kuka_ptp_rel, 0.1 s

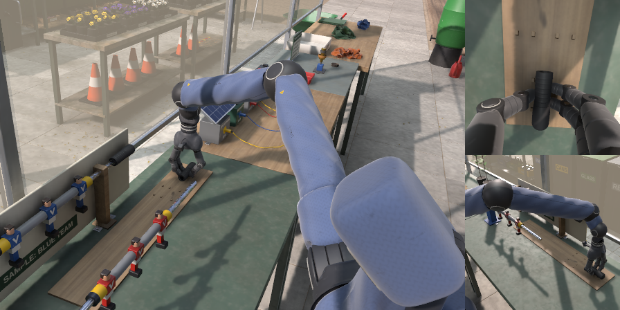R joints -23 115 -21 65 -56 38 94, 485 -1061 850, 0 0 -100, 96 -28 -1, 22, tips 0 -22 175, 15 22 178, -15 22 178. Torso joints 563. Base. Camera 309 392 1739, 0 -88 -48, -99 -6 10

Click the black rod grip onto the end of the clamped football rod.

PTP_REL {A1 1.02, A2 0.39, A3 -0.54, A4 0.39, A5 -0.51, A6 0.10, A7 -0.13}
GRIP(7.4)
